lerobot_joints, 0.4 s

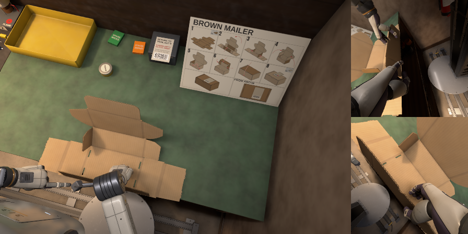R joints -23 12 -33 124 -6 -87 17, 220 -88 918, -41 -12 -90, 86 27 -43, 43, tips 17 40 122, 22 97 125, 5 98 124, -13 97 122, -28 97 106. L joints 0 67 -73 129 11 -38 9, 159 190 909, -5 17 -98, -34 92 17, 0, tips 27 -84 88, 27 -144 96, 5 -40 64, -10 -38 59, -21 -38 54. Torso joints 925. Base. Camera 208 -291 1871, 32 7 -94, 25 -97 1
{"right_j1.pos": -23.3, "right_j2.pos": 12.4, "right_j3.pos": -32.8, "right_j4.pos": 124.4, "right_j5.pos": -5.9, "right_j6.pos": -87.3, "right_j7.pos": 16.9, "right_grip.pos": 44, "right_thumb_x.pos": 17.3, "right_thumb_y.pos": 39.8, "right_thumb_z.pos": 121.6, "right_index_x.pos": 21.6, "right_index_y.pos": 97.3, "right_index_z.pos": 124.7, "right_middle_x.pos": 4.7, "right_middle_y.pos": 97.7, "right_middle_z.pos": 124.2, "right_ring_x.pos": -12.6, "right_ring_y.pos": 97.0, "right_ring_z.pos": 121.6, "right_little_x.pos": -28.1, "right_little_y.pos": 97.3, "right_little_z.pos": 106.0, "left_j1.pos": -0.2, "left_j2.pos": 66.9, "left_j3.pos": -73.5, "left_j4.pos": 129.5, "left_j5.pos": 11.4, "left_j6.pos": -37.8, "left_j7.pos": 9.5, "left_grip.pos": 0, "left_thumb_x.pos": 26.7, "left_thumb_y.pos": -83.5, "left_thumb_z.pos": 87.6, "left_index_x.pos": 27.1, "left_index_y.pos": -144.1, "left_index_z.pos": 96.1, "left_middle_x.pos": 5.0, "left_middle_y.pos": -40.1, "left_middle_z.pos": 64.1, "left_ring_x.pos": -9.7, "left_ring_y.pos": -37.9, "left_ring_z.pos": 58.6, "left_little_x.pos": -21.2, "left_little_y.pos": -37.6, "left_little_z.pos": 54.4, "t1.pos": 925.2, "forward.pos": 0.0, "left.pos": 0.0, "turn_left.pos": 0.0}

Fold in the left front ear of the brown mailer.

{"right_j1.pos": -22.6, "right_j2.pos": 12.1, "right_j3.pos": -32.7, "right_j4.pos": 122.9, "right_j5.pos": -5.1, "right_j6.pos": -88.7, "right_j7.pos": 16.4, "right_grip.pos": 31, "right_thumb_x.pos": 12.6, "right_thumb_y.pos": 39.6, "right_thumb_z.pos": 124.4, "right_index_x.pos": 19.5, "right_index_y.pos": 93.4, "right_index_z.pos": 126.8, "right_middle_x.pos": 3.7, "right_middle_y.pos": 95.6, "right_middle_z.pos": 125.2, "right_ring_x.pos": -12.5, "right_ring_y.pos": 96.7, "right_ring_z.pos": 121.7, "right_little_x.pos": -28.1, "right_little_y.pos": 97.4, "right_little_z.pos": 106.2, "left_j1.pos": 16.2, "left_j2.pos": 66.9, "left_j3.pos": -78.3, "left_j4.pos": 125.0, "left_j5.pos": 36.2, "left_j6.pos": -42.0, "left_j7.pos": -13.6, "left_grip.pos": 0, "left_thumb_x.pos": 26.6, "left_thumb_y.pos": -83.5, "left_thumb_z.pos": 87.5, "left_index_x.pos": 26.3, "left_index_y.pos": -143.3, "left_index_z.pos": 96.8, "left_middle_x.pos": 5.0, "left_middle_y.pos": -40.1, "left_middle_z.pos": 64.0, "left_ring_x.pos": -9.7, "left_ring_y.pos": -37.9, "left_ring_z.pos": 58.6, "left_little_x.pos": -21.3, "left_little_y.pos": -37.3, "left_little_z.pos": 54.2, "t1.pos": 924.6, "forward.pos": 0.0, "left.pos": 0.2, "turn_left.pos": 0.0}
